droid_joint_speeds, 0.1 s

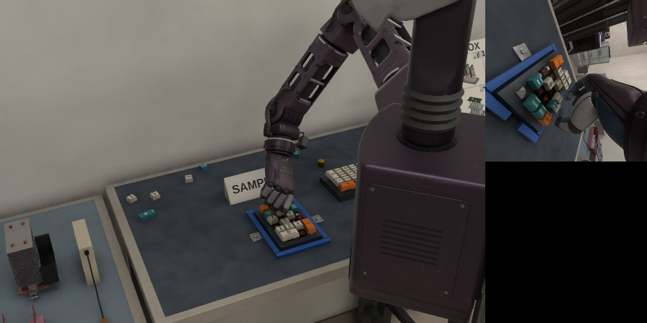R joints -51 123 1 107 -9 43 4, 361 -266 46, 40 31 -86, -70 71 -7, 9, tips 15 24 90, 15 55 91, 6 36 60, -8 33 54, -18 34 47. Torso joints 652. Base. Camera 0 634 758, 36 -78 -52, -92 -39 -4

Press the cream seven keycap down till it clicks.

[0.05, 0.03, -0.05, 0.04, -0.01, -0.12, 0.05, 0.88, 0.000, 0.000, 0.000, 0.000, 0.000, 0.000, 0.000, 0.000, 0.000, 0.000, 0.000, 0.000, 0.005, -0.005, 0.011, 0.000, 0.000, 0.000, 0.00]
